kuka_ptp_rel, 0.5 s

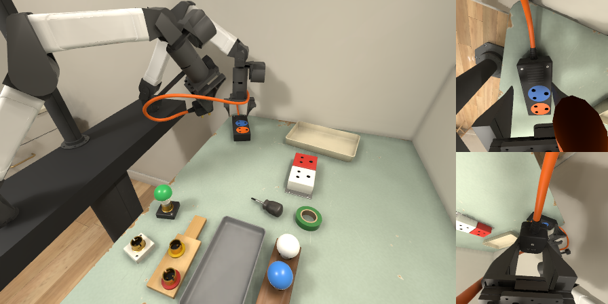R joints 48 45 45 57 82 7, 402 129 205, 26 51 -82, -72 67 19, 43. L joints -9 33 91 56 82 -82, 441 382 61, 0 -15 -99, 95 31 -4, 75. Camera 659 -426 466, -26 77 -59, 95 29 -3

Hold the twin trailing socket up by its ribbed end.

R: GRIP(32.7)
L: PTP_REL {A1 -0.07, A2 2.74, A3 3.29, A4 -7.81, A5 3.00, A6 -0.02}
